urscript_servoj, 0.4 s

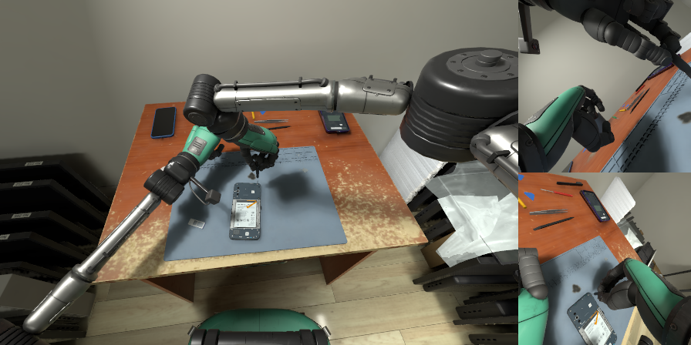R joints 96 5 -100 82 73 -108 141, 481 7 847, -11 3 -99, 40 -92 -8, 0, tips 13 38 125, 21 48 122, 4 54 123, -9 33 67, -19 34 62. L joints 15 30 -27 103 -3 -7 23, 591 99 824, 73 -26 -63, -52 38 -76, 10, tips 17 -29 107, 18 -65 108, 6 -43 74, -10 -40 66, -21 -40 60. Torso joints 216. Base. Head 0 44. Camera 149 0 1257, 60 0 -80, 0 -100 0
servoj([1.6812, 0.0904, -1.7493, 1.4341, 1.2711, -1.8889, 2.4616]) # right
rq_move(255) # right
set_thumb([0.013, 0.038, 0.125]) # right
set_index([0.021, 0.048, 0.122]) # right
set_middle([0.004, 0.054, 0.123]) # right
set_ring([-0.009, 0.033, 0.067]) # right
set_little([-0.019, 0.034, 0.062]) # right
servoj([0.2591, 0.5177, -0.4729, 1.7975, -0.0446, -0.1294, 0.4063]) # left
rq_move(227) # left
set_thumb([0.017, -0.029, 0.107]) # left
set_index([0.018, -0.065, 0.108]) # left
set_middle([0.006, -0.043, 0.074]) # left
set_ring([-0.010, -0.040, 0.066]) # left
set_little([-0.021, -0.040, 0.060]) # left
set_torso([0.216])
set_base([0.000, 0.000, 0.0000])
set_head([0.0025, 0.7664])

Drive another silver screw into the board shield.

servoj([1.7790, 0.2476, -1.8509, 1.7531, 1.0691, -1.5802, 1.9628]) # right
rq_move(254) # right
set_thumb([0.011, 0.046, 0.122]) # right
set_index([0.020, 0.047, 0.122]) # right
set_middle([0.005, 0.049, 0.120]) # right
set_little([-0.018, 0.034, 0.063]) # right
servoj([0.2575, 0.5145, -0.4734, 1.7906, -0.0464, -0.1244, 0.4053]) # left
rq_move(228) # left
set_thumb([0.017, -0.028, 0.107]) # left
set_ring([-0.010, -0.040, 0.065]) # left
set_torso([0.218])
set_base([0.000, 0.000, 0.0003])
set_head([0.0038, 0.7662])
